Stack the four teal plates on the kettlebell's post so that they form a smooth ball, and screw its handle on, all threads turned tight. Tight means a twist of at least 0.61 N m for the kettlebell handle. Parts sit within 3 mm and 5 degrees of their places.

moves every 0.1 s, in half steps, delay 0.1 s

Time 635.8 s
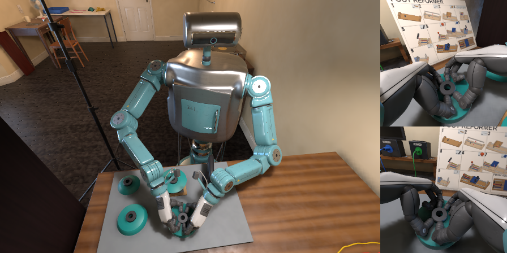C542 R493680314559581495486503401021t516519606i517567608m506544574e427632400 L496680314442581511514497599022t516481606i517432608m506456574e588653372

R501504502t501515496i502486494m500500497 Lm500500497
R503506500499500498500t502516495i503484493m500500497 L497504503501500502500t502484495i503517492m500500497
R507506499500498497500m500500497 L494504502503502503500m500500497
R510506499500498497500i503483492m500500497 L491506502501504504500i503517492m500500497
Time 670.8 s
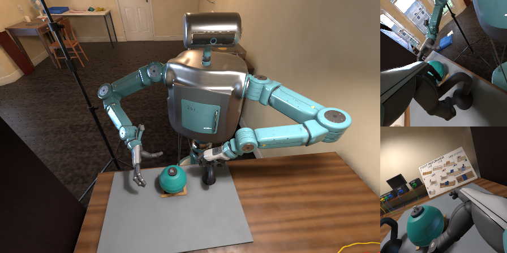C542 R464663360587541472470500405096t515464606i521630607m504630608e392628456 L524660361500600500600500491031t516485608i516421608m506456574e618596359

Lt500496499i500505500
hold
Lt500496499
Lt501496499i501505500
Lt501496500i501505500
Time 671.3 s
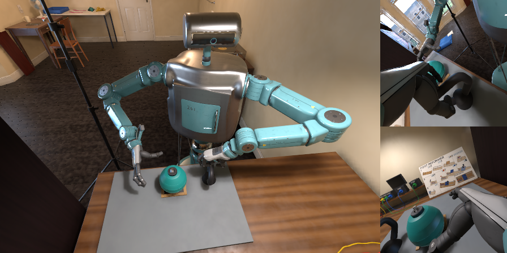C542 R464663360587541472470500405096t515464606i521630607m504630608e392628456 L524659361500600500600500491026t516481607i516426608m506456574e618596359

Lt501497500i501505500
Lt500498500i500505500
Li500505500
Lt500497500i500505500
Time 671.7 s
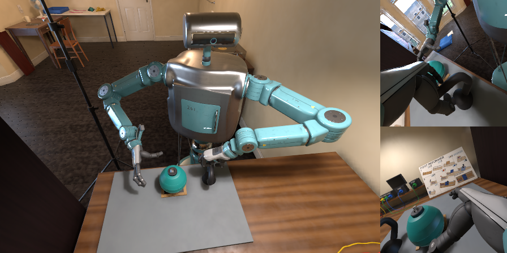C542 R464663360587541472470500405096t515464606i521630607m504630608e392628456 L524659361500600500600500491018t517477607i517432608m506456574e618596359

Lt501496500i501505500
Lt501496500i501505500
Lt500496500i500501500
Lt500496500
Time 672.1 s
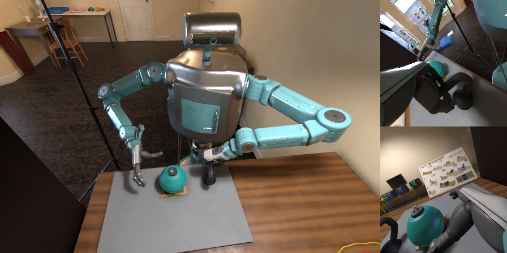C542 R464663360587541472470500405096t515464606i521630607m504630608e392628456 L524659361500600500600500491013t517474607i518437608m506456574e618596359

Lt500496500
Lt500498498i501505498
Lt501492495i503512494m500500497
Lt502485492i504518490
Lt501483491i503518489m500500497
